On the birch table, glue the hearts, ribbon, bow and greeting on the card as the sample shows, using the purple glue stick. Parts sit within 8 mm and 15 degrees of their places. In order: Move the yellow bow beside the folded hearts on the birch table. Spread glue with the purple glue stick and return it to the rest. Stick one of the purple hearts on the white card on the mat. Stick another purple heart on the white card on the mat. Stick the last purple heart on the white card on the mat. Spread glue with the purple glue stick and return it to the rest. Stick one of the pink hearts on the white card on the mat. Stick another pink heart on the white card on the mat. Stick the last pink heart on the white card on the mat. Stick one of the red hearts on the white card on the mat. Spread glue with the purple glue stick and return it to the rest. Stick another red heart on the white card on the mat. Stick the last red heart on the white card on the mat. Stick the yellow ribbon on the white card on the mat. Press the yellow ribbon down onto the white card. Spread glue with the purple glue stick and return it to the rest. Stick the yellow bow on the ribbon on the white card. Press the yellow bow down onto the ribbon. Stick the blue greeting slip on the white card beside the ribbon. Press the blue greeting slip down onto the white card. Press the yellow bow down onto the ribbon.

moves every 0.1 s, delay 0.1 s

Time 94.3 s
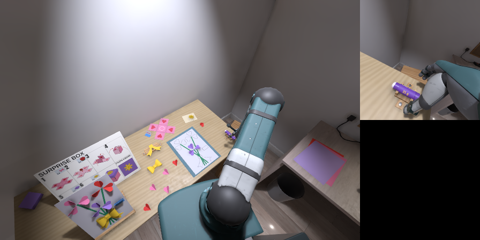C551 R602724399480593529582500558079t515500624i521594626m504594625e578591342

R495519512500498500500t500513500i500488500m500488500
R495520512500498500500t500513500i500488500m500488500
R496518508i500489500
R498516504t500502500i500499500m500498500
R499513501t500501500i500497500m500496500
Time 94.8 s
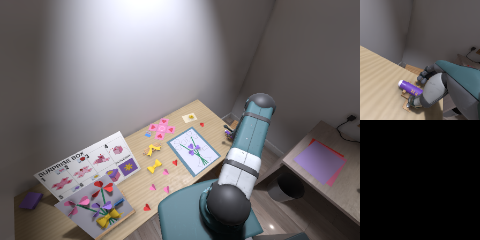C551 R600733404478593529580500560046t515517625i521577626m504579625e577601345

R500509501i500498500m500498500
R500505500t500505499i500494499m500497499
Rt500502500i500499500m500499500
Rt500505500i500497500m500497500
Rt500499500i500501500m500499500
hold
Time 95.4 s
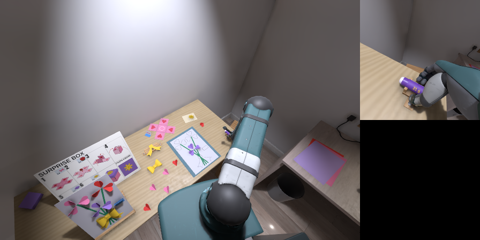C551 R599737404478593529580500560039t515521624i521574625m504575625e578605346

Rt500504500i500495500m500495500
Rt500504500i500496500
Rt500504500i500496500
Rt500504500i500495500m500495500
Rm500495500
Rt500504500i500496500m500495500
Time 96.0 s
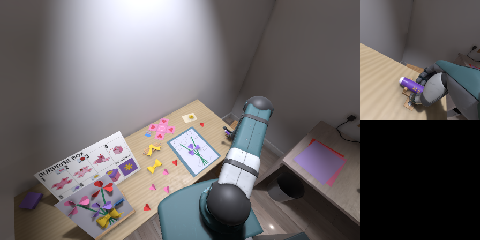C551 R599737404478593529580500560030t516524624i521569625m504569625e578605346

Rt500504500i500495500m500495500
R500500500t499504500i500495500m500501500
Rt499504500i501500500m500501500
Rt500503499i500497499m500497499
Rt501509497i500492497m500494498
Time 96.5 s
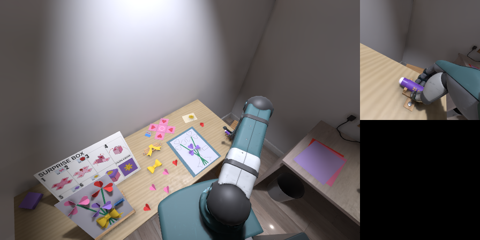C551 R600737405478593529580500560022t515529625i521565626m504567626e578605346

Rt501515495i499487496m500492498
Rt501517495i499487496
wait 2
R500499500m501493497
R500495500
R500489499
R499480499500499499500
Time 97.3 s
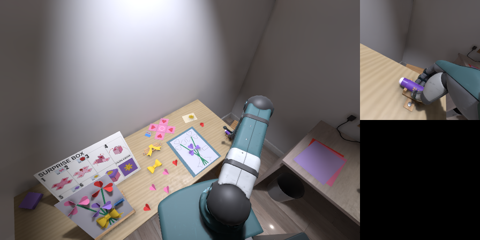C551 R600735404478593529580500560019t515530624i521563625m504564625e577604346

R498472499
R490469498499494496500
R477473495498487491500
R462482492498478485500
R449492490497472481500
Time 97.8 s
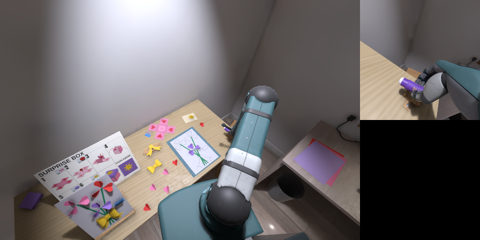C551 R593722402484595525571494570019t515530624i521563625m504564625e574591344

R441498488497468478500
R439500488498466476500
R438501487500466476500
R437501487501465475500
R438501486501465475500
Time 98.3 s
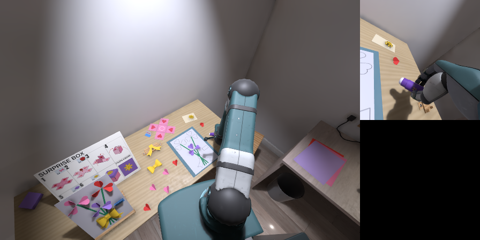C551 R565721395513597521513477596019t515530624i521563625m504564625e559588348

R438502485502466475500
R438502484504466475500t502517495m500494498
R438503484506465474500
R439503484508466474500
R440503483509466474500
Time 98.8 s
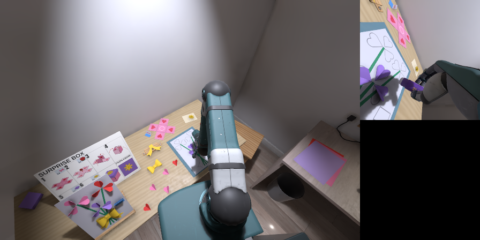C551 R536721388537582544444482581019t516530624i521563625m504564625e537592353

R441503483510467474500
R443504483512468475500
R451503485512473480500
R463502489509481485500
R477502493506488491500
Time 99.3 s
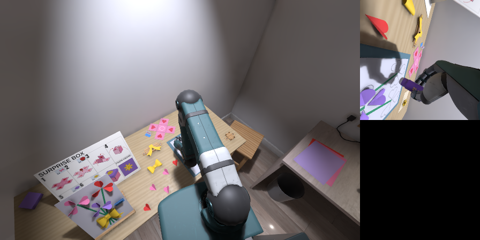C551 R509721381534553578408503538019t516530624i521563625m504564625e513602351

hold
R497500499
hold
hold
R499501500
hold
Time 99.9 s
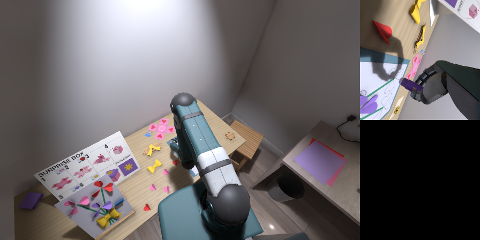C551 R504721380531549582405506532019t516530624i521563625m504564625e508604350

R500503501
R500504501
R499505500
R499506500
R499506500
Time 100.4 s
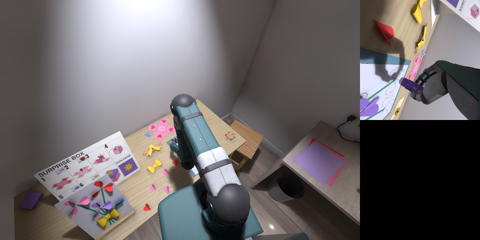C551 R504723380530549582405506531019t516530624i521563625m504564625e508606350

R500505500
R499505500
R499506500500499499500
R499505500
R500505500500500500500
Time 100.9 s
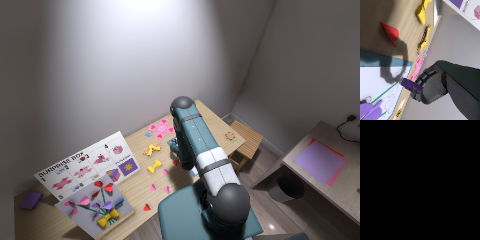C551 R504726380530549582405507531019t516530624i521563625m504564625e508609350

R500504500
R500504500
R500503500
R500503499
R500503499
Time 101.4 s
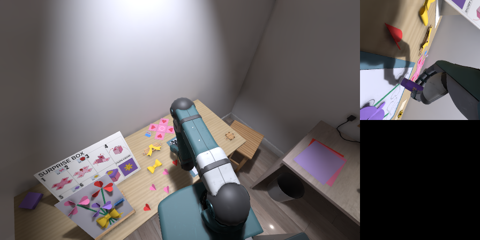C551 R504728380530549582405507531019t516530624i521563625m504564625e508611351

R500504500
R500504500
R500504500
R500499500
R500499500
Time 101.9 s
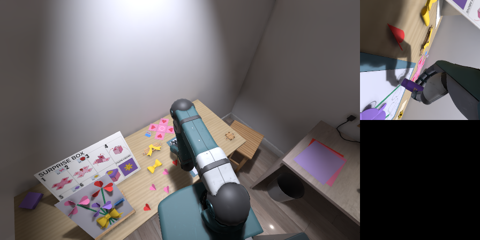C551 R503729381530548582405506531019t514530624i520563625m504564625e507613351

hold
hold
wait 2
R500502500
R500503500
Rt504517495i500490497
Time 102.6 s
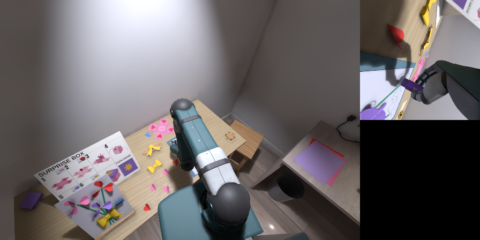C551 R503729380530549582405507531019t515530624i521563625m504564625e507612351

hold
R500498499
R500495499
R500495496
R500498492500499500500
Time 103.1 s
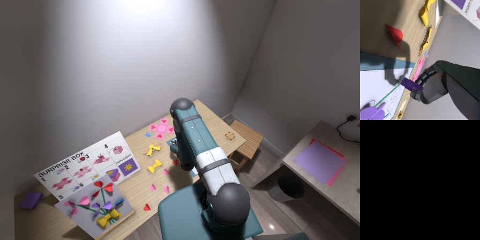C551 R503728380530549582405507531019t517530624i521563625m504564625e507611351

R500504493
R500508497
hold
R500503500
R500498500
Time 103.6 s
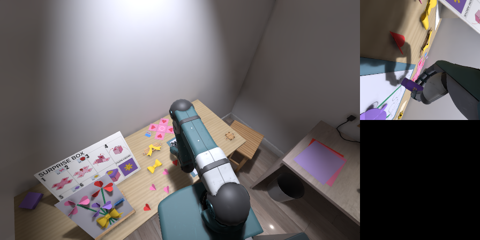C551 R503729378529548582405506530019t516530624i521563625m504564625e507613351

R501494501
R502493505500501500500
R504495511500502500500
R507498522500504500500
R511499532500505500500t500517495
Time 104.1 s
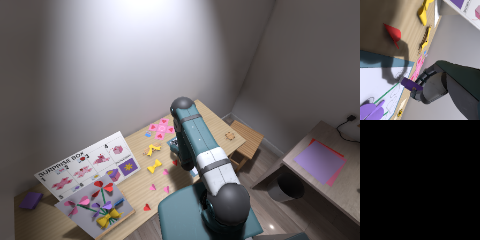C551 R504727381531549582405507532019t517530624i521563625m504564625e508610351

R511501532500505500500
R508503524500504500500
R504507512
R502508504
R501506500
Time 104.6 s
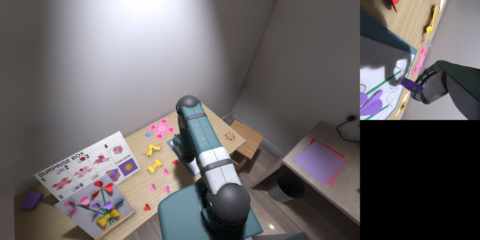C551 R508729393536549580408507538019t516530624i521563625m504564625e513610353

R500503499
R500499499
R501495500
R503495503499501500500
R505498506500502500500
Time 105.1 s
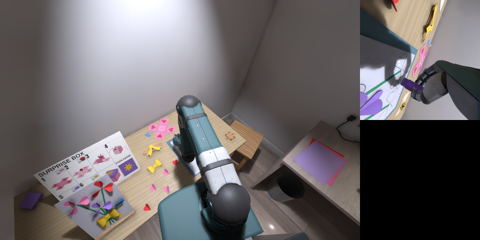C551 R509728393536549579408507538019t516530624i521563625m504564625e514610352

R505503505
R502507502
R500506500
R500503499
R500498499
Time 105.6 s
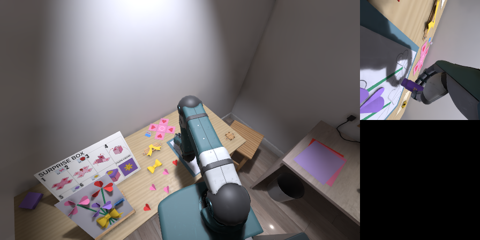C551 R510729395537548579408506539019t514530624i521563625m504564625e515610353

R499494498
R491493496499498500500
R482494493500495500500
R472499489500493500500
R468503488500492500500
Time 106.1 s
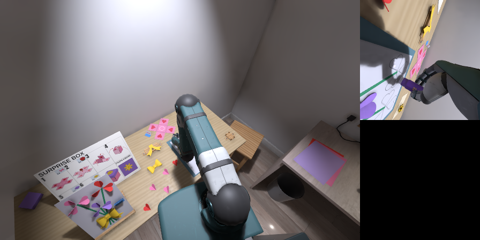C551 R505727393534549580407507535019t516530624i521563625m504564625e512608352

R478507492
R491509496500498500500
R498506499
Rt504517495
R500498499
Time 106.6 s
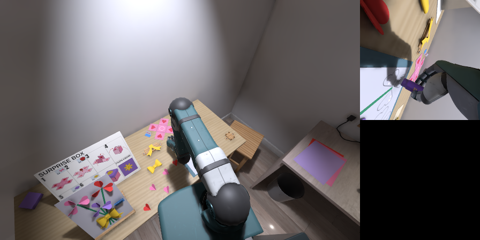C551 R497729390529549583405506529019t514530624i521563625m504564625e506610350

R500495500
R496495502500499500500
R493498503
R494503502500499500500
R498507501
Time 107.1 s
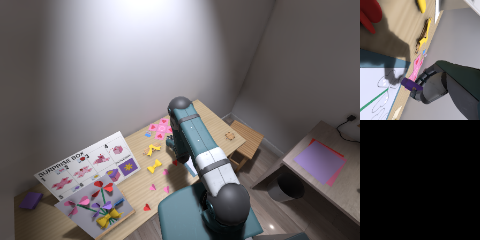C551 R495728391528549583404507528019t517530624i521563625m504564625e505609350

R500506500
R501503499
R500499499
R501494500
R505493501500501500500
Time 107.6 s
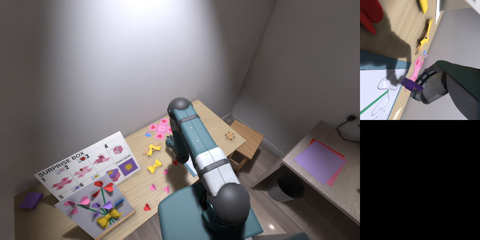C551 R495729391528549583404507528019t517530624i521563625m504564625e505610349

R512495503500503500500t501517494
R524498507500506500500
R536499511500509500500
R543499513500510500500
R543500513500510500500
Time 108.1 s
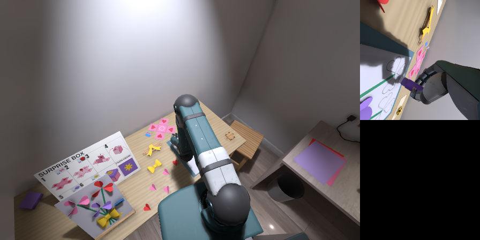C551 R507727394535549580407507537019t517530624i521563625m504564625e511608352

R536502510500508500500
R527503507500506500500
R516502504500504500500
Rt500517495
hold
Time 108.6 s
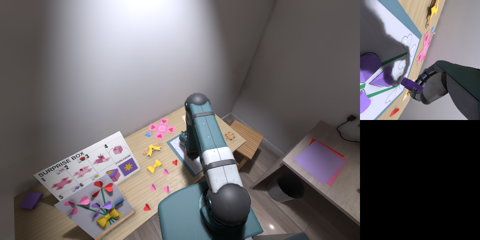C551 R521728398544549575412506547019t517530624i521563625m504564625e522608355

hold
R500504500
R500508500
R500507500
R500503500
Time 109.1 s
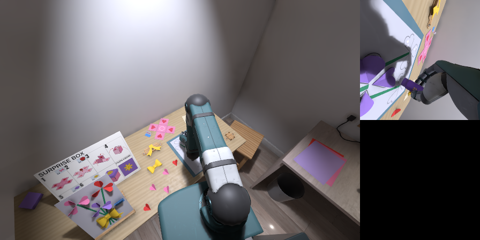C551 R521729398544549575412506548019t515530624i521563625m504564625e522610355

R500498500
R500495499
R498495496500499499500
R496498493
R496503494500499500500
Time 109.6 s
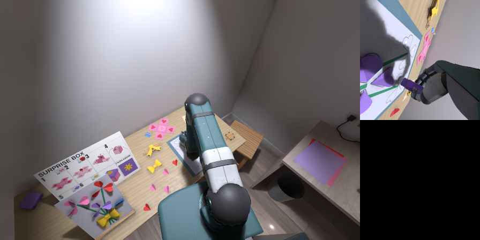C551 R520728397544549575412507547019t516530624i521563625m504564625e522609355

R498508498
R500506500
hold
hold
hold
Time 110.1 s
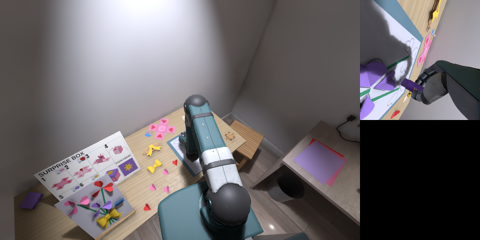C551 R520729396543549576412506546019t514530624i521563625m504564625e521610355

R501501500
R501499500
R501494500
R502488500499501501500
R508483501498505505500
R517483502496509509500
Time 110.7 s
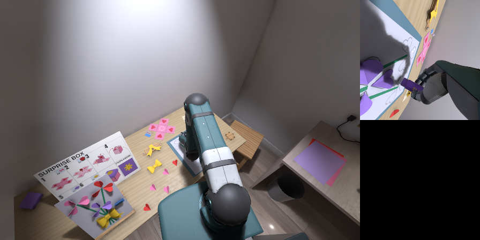C551 R520727396544549575412506547019t515530624i521563625m504564625e521607354

R529487505494516516500
R540492507492523523500
R547495507491528527500t503517495
R551497507492530528500
R552497507493531527500
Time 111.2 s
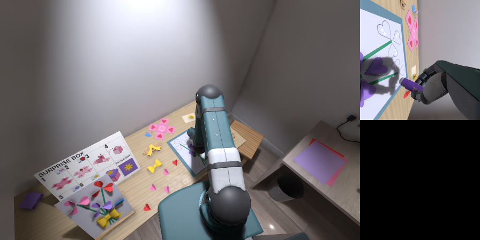C551 R536722398545572553433488573019t516530624i521563625m504564625e534596354

R552497507495531527500
R553498507496532527500
R553499506497533527500
R554498506499533527500
R554498505500533526500
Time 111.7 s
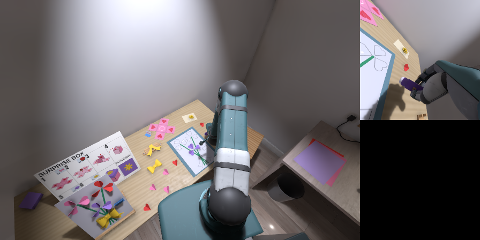C551 R561722401523594525493476597019t517530624i521563625m504564625e553591351

R554499504501533526500
R554500503501534525500
R553501502502533524500
R550503502503531522500
R541509501503526517500
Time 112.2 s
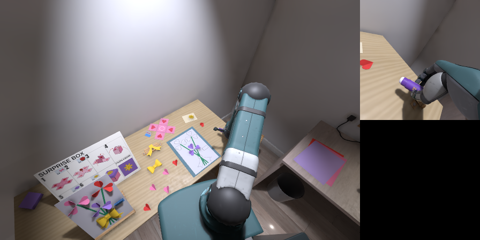C551 R587722403490597521558488580019t517530624i521563625m504564625e569590346

R530515501502518512500
R517522500501510506500
R508525499
R503523498
R501517499
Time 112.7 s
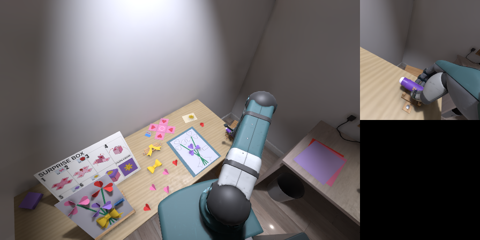C551 R600731404478593529580500560019t517530624i521563625m504564625e577599345

R500511499t501517495
R500507499
hold
hold
hold
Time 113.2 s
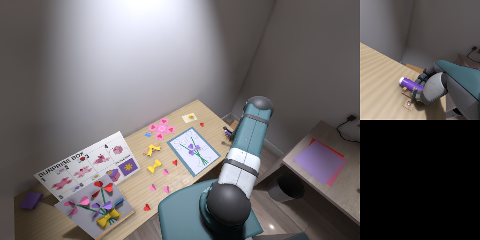C551 R600736404479593529580500560019t516530624i521563625m504565626e578605346

Rt501508498i500494499m500496499
Rt500499500i500499500m500499500
Rt500498500i500502500m500502500
Rt500496500i500504500m500504500
Rt500490500i500511499m500510499
Rt500490500i500511499m500510499
Rt500493500i500507500m500506500
Ri500502500
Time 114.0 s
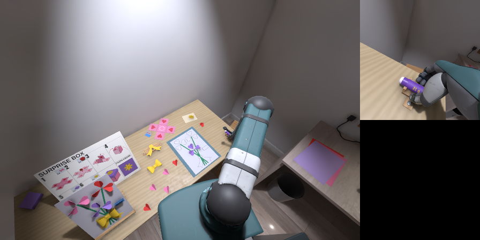C551 R600736404479593529580500560037t516521624i521574625m504574625e578604346

hold
Ri500499500m500499500
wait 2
R500498500
R500496500
R500492500
R500486500
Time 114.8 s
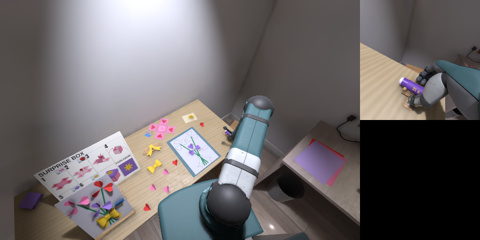C551 R600736404479593529580499560042t516518624i521575625m504575626e578604346

R500479500
R500473500
R500473500
R500478500
R499486500
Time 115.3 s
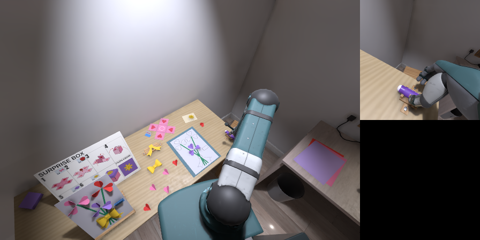C551 R600725404479593529580499560042t516518624i521575625m504575626e577594344

R499494500
hold
hold
hold
Rt499497501i499505501m500496498
Rt499488502i497515502m500482487
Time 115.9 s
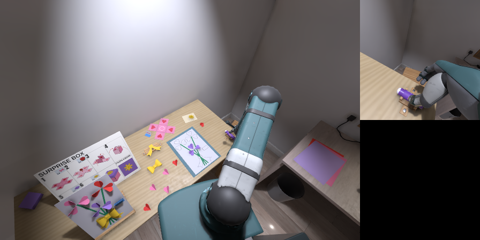C551 R600721404479593529580500560042t516518624i521575625m504575626e576590343

Rt500478500i496523500m501470467
Rt500475498i495521498m502475458
Rt500481497i496516496m502488465
Ri498508498m501498485
Rm500499494
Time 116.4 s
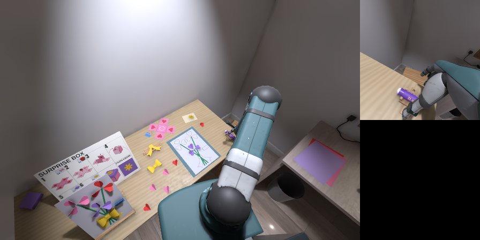C551 R600721404479593529580500560068t515490624i515603624m506544579e576590343

Ri500501500m500500496
hold
R499500500t500510502i500495502
R496500498500501501500t500517502i500489502
R490500494499501502500t500515501i500489501
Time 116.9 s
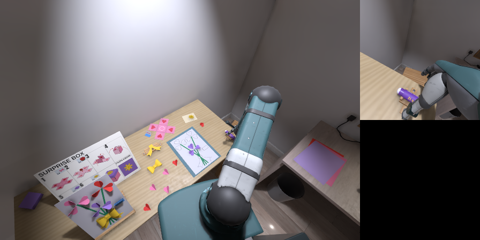C551 R600721404479593529580500560065t515493624i515603625m506544574e576590343

R477501486497501505500t500510500i500488500
R464503477495501507500t500509499i500490499
R453503471494501509500t500512500i500488500
R446503468493500510500t500512500i500488500
R443503467492500510500t500511500i500487500
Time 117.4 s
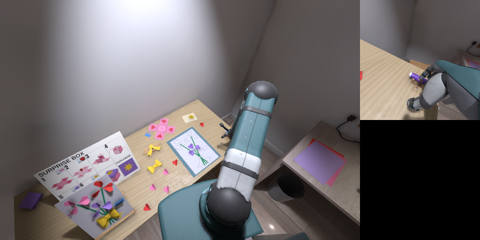C551 R583722393469592523580513558036t515513625i515583625m506544574e571586343

R443504467491499509500t500509500i500488500
R442504467491499509500t500508500i500488500
R441504467491498508500t500509500i500488500
R441503467490497507500t500510500i500490500
R441503467489496506500t500507500i500495500
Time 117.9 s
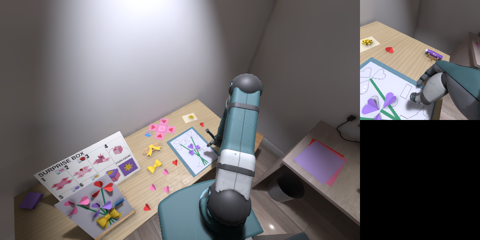C551 R553724375455589508576533556012t515527625i515564626m506544574e558581346

R441503467489495506500i500497500
R440504467489494504500t500501499i500498499
R440504468489492503500t501507498i501492498m500500499
R440504468489491502500t500504499i500497499m500500499
R439503467488489501500t501509498i501493498m500500498
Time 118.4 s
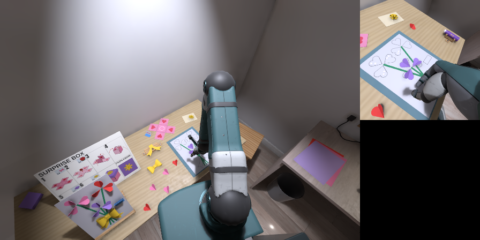C551 R524725356448584486566550556000t515535624i516556624m506544574e536579347

R439503467488488500500t501512496i502489496m500500497
R440503468489488498500t501512496i502489496m500500497
R445503470491489497500t499494502i499507502m500500502
R457502477493491497500m500500502
R471502484495493498500m500500502
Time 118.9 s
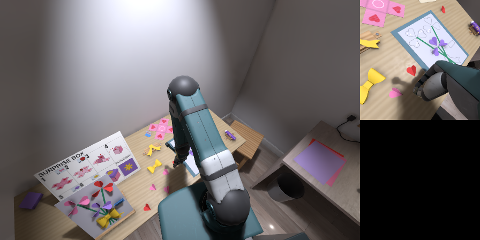C551 R495727339455581461557559557000t515539623i517554624m506544572e508579341

R485501493m500500501
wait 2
R500500500
hold
R499501501
R498503503500499500500
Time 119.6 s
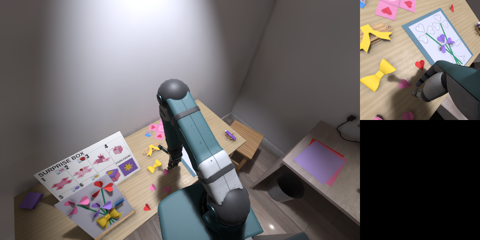C551 R490727336458580457555560558002t515535624i516559625m506544574e500580337

R494506506
R491509509500498500500
R490512510
R490514510500498500500
R492513506
